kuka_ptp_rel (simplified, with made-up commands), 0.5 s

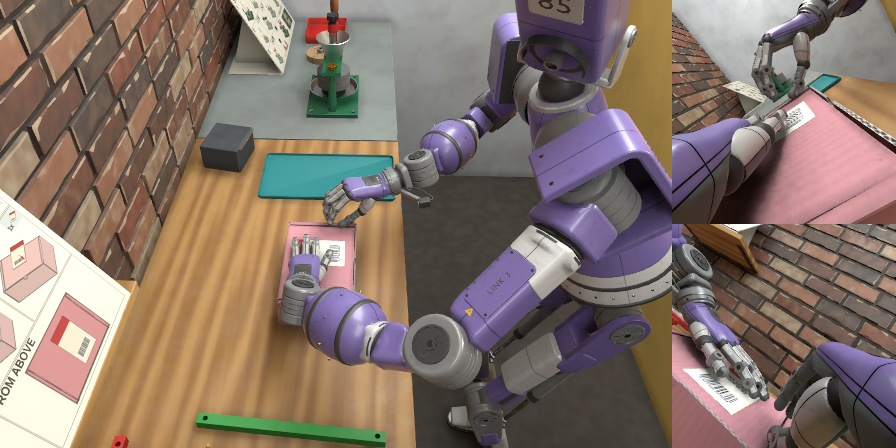R joints 20 47 -39 126 147 33 -111, 443 -110 877, 59 22 -78, 73 27 63, 17, tips 16 32 123, 21 64 126, 4 63 125, -13 64 122. L joints 71 34 -70 75 116 -46 -79, 494 23 808, 4 -35 -94, -6 94 -35, 29, tips 55 -104 74, 26 -143 97, 4 -154 102, -19 -144 97. Torso joints 452. Base. Camera 395 828 1752, 4 -73 -69, -100 -4 -1

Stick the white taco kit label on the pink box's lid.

R: PTP_REL {A1 3.63, A2 7.79, A3 0.43, A4 8.19, A5 8.20, A6 5.28, A7 -0.67}
R: GRIP(46.5)
R: SET_thumb({thumb_x -0.5, thumb_y 2.3, thumb_z -0.1})
L: PTP_REL {A1 0.03, A2 1.19, A3 -0.11, A4 2.32, A5 -0.63, A6 0.51, A7 1.50}
L: GRIP(13.1)
L: SET_index({index_x 1.1, index_y 1.6, index_z 1.6})
L: SET_ring({ring_x 1.0, ring_y 1.4, ring_z 1.3})
